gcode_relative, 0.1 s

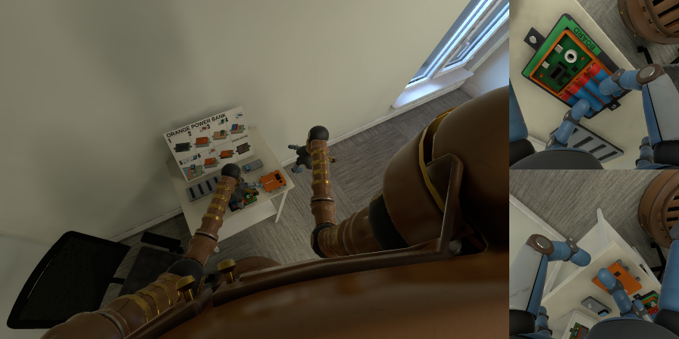R 506 -467 109, 0 0 -100, -9 100 0, 22, tips 0 -20 162, 143 0 160, 0 21 162, -146 0 158. L 517 -90 31, 1 0 -100, -100 -9 -1, 28, tips 0 24 164, 146 0 157, 0 -24 164, -146 0 158. Base. Camera 96 -27 1086, 45 -18 -87, -37 -93 0

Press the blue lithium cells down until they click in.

T2 G91 G1 X0.0 Y-0.1 Z-5.1 A0.0 B0.0 C0.0 S25.7
